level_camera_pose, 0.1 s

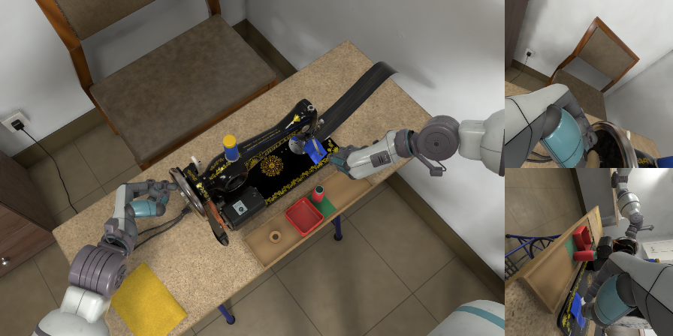R 189 970 467, -42 71 57, -82 -3 -57, 0, tips 21 46 153, 25 70 155, 9 55 92. L -219 892 354, 76 38 53, 64 -30 -71, 0, tips 30 -54 100, 29 -46 146, 8 -54 93. Base. Camera 1800, -3 91 41, 100 3 0
R547742367458571557418497443000t500500500i500500500m500500500 L445723339576538553564470429000t500500500i500500500m500500500 B500500500

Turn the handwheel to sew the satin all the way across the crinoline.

R547743367458571556418497443000 L452734333576538553564470429000t500499500i499495503
